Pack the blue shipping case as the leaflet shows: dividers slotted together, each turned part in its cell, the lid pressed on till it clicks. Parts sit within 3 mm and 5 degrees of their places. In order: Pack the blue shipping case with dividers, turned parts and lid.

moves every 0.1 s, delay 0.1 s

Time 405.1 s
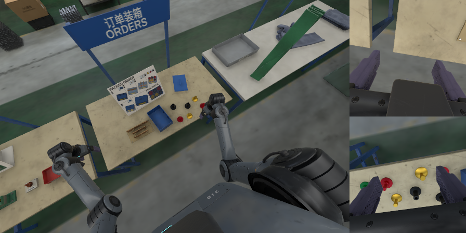C568 R559699330500600500414500450094e567652241 L363701262500600500586500550094e431642203

hold
B500500504
B500500514
B500500527
B500500539
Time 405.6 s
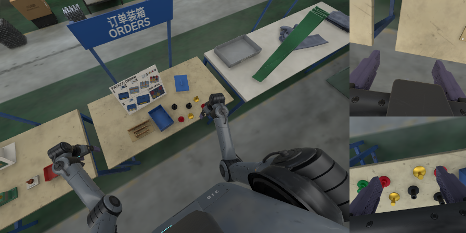C569 R554700329500600500414500449094e564652238 L359702258500600500586500551094e428643201

B500500550
B500500560
B500500567
B500500571
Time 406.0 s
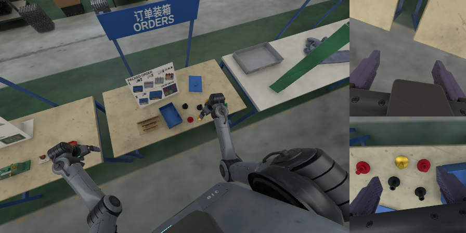C569 R553699332500600500415500447094e565652241 L359701258500600500585500553094e429642203

B500500573
B500500573
B500500569
B500500564
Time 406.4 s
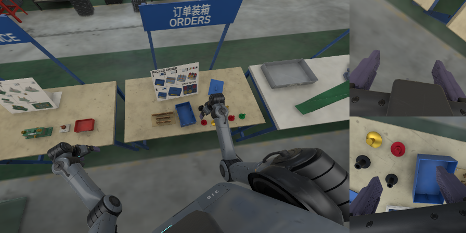C569 R554698332500600500415500447094e567651241 L361700257500600500585500553094e431642203

B500500556
B500500546
B500500535
B500500523
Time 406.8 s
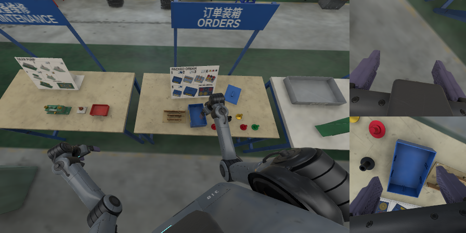C569 R558699331500600500414500448094e569652241 L363701260500600500586500552094e432643203

B500500510
hold
hold
R500501500 L500502500 B500500501
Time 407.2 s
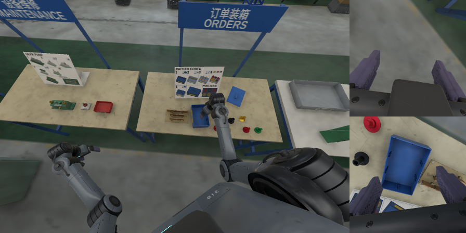C569 R558701333500600500414500448094e568654244 L364703263500600500586500551094e432644205

R500507500e500507500 L500507500e500507500
R500515500e500515500 L500514500e500515500
R500521500e501520500 L500521499e500520500
R500525500e501520500 L500525500e500520500
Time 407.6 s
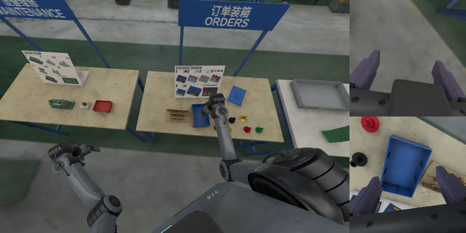C569 R555701329500600500414500449094e564652239 L360702261500600500586500551094e428642202

R500524500e500520500 L500524500e500520500
R500520500e500520500 L500520500e500520500
R500520500e500520500 L500520500e500520500
R500519500e500520500 L500519500e500520500
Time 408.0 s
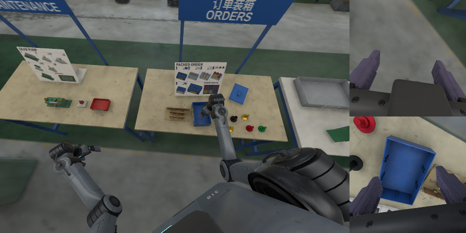C568 R560701333500600500415500448094e570651244 L365703261500600500585500552094e435641204

R500519500e500520500 L500519500e500520500
R500519500e500520500 L500519500e500520500
R500517500e500520500 L500518500e500520500
R500512500e499519500 L500512500e501519501
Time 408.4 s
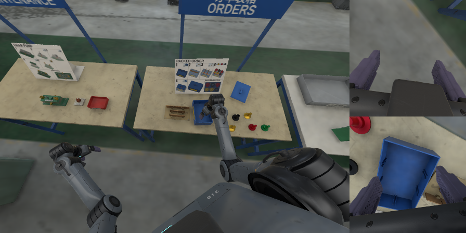C569 R554704333500600500414500449094e564655243 L359705265500600500586500551094e427645206

R500505500
hold
hold
hold
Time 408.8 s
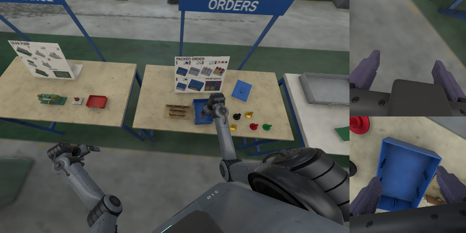C568 R557695335500600500414500450094e566648245 L362697267500600500586500550094e430638208

hold
R492501505500497500460
R483502510500493500460
R472502516500488500460
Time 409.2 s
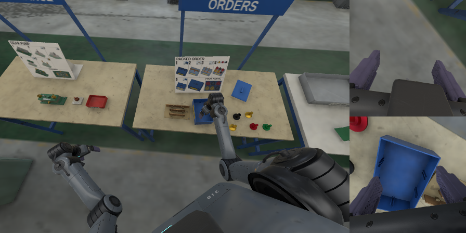C569 R556698330500600500416500446094e567650240 L363700259500600500586500551094e432641200

R465504520500484500500
R461505523500480500460
R459505524500477500463
R458506524500475500500
